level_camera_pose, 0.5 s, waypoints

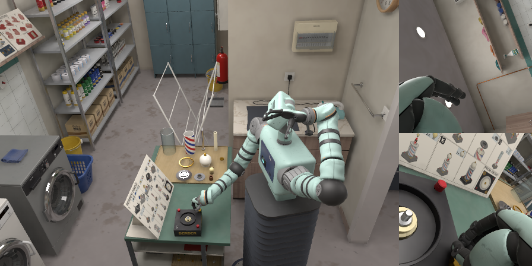R -93 1408 1245, 1 100 0, -59 0 81, 0, tips 24 43 96, 19 47 103, 6 51 103. L 234 629 919, -71 21 -67, 69 44 -58, 81, tips 13 10 103, 18 -89 104, 3 -90 105. Base. Camera 2340, -3 57 82, 100 6 0
R477852561501600500441500581000t500500500i500500500m500500500 L558657480429521433569544442081t500500500i500500500m500500500 B500500500

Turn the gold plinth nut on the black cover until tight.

R478852561501600500448500585000t493514494i498486495m499482493 L559657480429521433568544442081
